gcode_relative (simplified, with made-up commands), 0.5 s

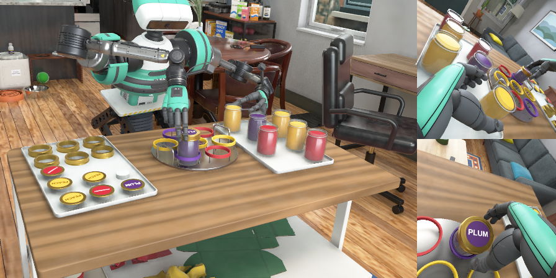R 633 -228 107, 8 8 -99, 76 -65 1, 79, tips 15 -1 124, 24 94 125, 6 93 125, -10 40 66, -22 39 59. L 503 146 87, -10 -97 -24, -100 10 1, 83, tips 15 2 125, 21 -96 125, 4 -96 125, -13 -96 122, -27 -93 108. Base. Camera 1612 -965 580, -71 60 -37, 63 77 6

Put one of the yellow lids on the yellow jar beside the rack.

T1 G91 G1 X-7.7 Y-73.2 Z0.9 A-1.3 B1.0 C-2.8 S72.1
T1 M100 (thumb) 0.4 2.5 0.1
T1 M100 (index) 0.0 -3.9 0.0
T1 M100 (middle) 0.0 -3.2 0.0
T2 G91 G1 X-3.4 Y-40.2 Z-25.5 A-0.1 B-0.6 C0.0 S82.6
